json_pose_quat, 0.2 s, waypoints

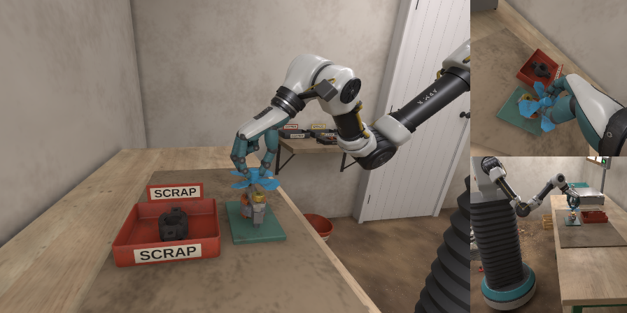R 497 -400 137, 0 -1 -100, 92 -40 0, 14, tips 15 34 123, 25 63 125, 6 62 124, -10 43 56, -22 42 51. Base. Camera 759 -69 307, -51 -80 -31, -85 53 2
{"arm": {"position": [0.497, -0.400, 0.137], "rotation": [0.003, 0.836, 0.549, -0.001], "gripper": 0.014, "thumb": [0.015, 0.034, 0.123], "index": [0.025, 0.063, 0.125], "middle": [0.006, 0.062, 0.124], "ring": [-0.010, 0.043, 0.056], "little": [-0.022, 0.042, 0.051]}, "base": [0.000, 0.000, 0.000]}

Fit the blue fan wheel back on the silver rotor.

{"arm": {"position": [0.498, -0.399, 0.141], "rotation": [0.006, 0.836, 0.549, 0.000], "gripper": 0.000, "thumb": [0.019, 0.065, 0.108], "index": [0.021, 0.046, 0.118], "middle": [0.005, 0.048, 0.117], "ring": [-0.010, 0.044, 0.056], "little": [-0.021, 0.041, 0.052]}}
